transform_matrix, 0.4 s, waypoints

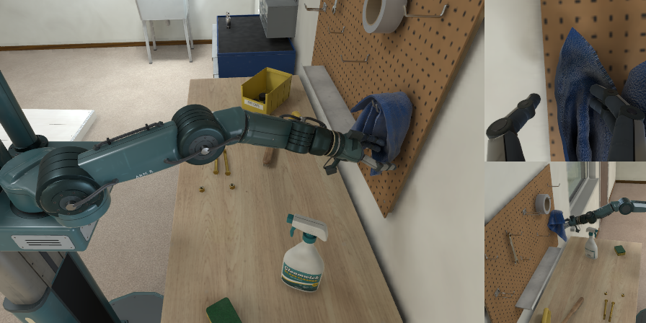R 820 113 352, 95 7 -31, -8 100 0, 61, tips 0 -38 122, 10 37 123, -10 37 123. Camera 492 -465 851, -1 75 -67, 100 1 -1
matrix: -0.311 -0.079 0.947 0.820 -0.027 0.997 0.074 0.113 -0.950 -0.002 -0.312 0.352; gripper: 0.061; thumb: 0.000 -0.038 0.122; index: 0.010 0.037 0.123; middle: -0.010 0.037 0.123

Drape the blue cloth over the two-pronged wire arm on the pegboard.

matrix: -0.476 -0.079 0.876 0.698 -0.035 0.997 0.071 0.099 -0.879 0.003 -0.477 0.386
